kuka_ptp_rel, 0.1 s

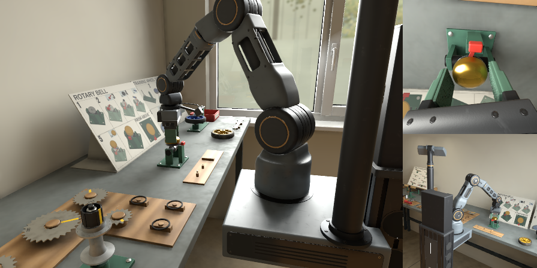R joints 27 21 110 0 48 -41, 449 -196 921, 1 0 -100, -24 97 0, 58. Torso joints 462. Base. Camera 93 678 1206, 26 -92 -28, -96 -27 -2

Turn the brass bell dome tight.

PTP_REL {A1 -0.03, A2 -0.11, A3 0.15, A4 -0.08, A5 -0.08, A6 -11.47}
